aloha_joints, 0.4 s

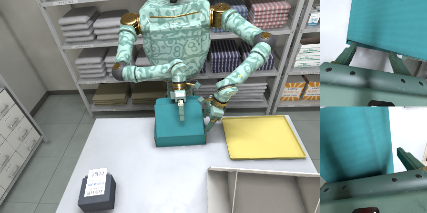R joints 74 12 -79 97 80 -113 25, 513 6 125, 44 2 -90, 90 1 44, 110. L joints 90 33 -101 82 120 -68 -26, 537 116 85, 1 -37 -93, -100 -2 0, 81. Torso joints 337. Base. Camera 1234 9 827, -74 -10 -66, -3 99 -11
[1.565, 0.580, -1.761, 1.439, 2.101, -1.190, -0.460, 0.73, 1.294, 0.204, -1.378, 1.685, 1.400, -1.976, 0.434, 1.00, 0.337, 0.000, 0.000, 0.000]

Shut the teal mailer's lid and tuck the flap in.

[1.550, 0.567, -1.773, 1.426, 2.085, -1.186, -0.461, 0.73, 1.319, 0.212, -1.376, 1.731, 1.453, -2.025, 0.488, 1.00, 0.337, 0.000, 0.000, 0.000]
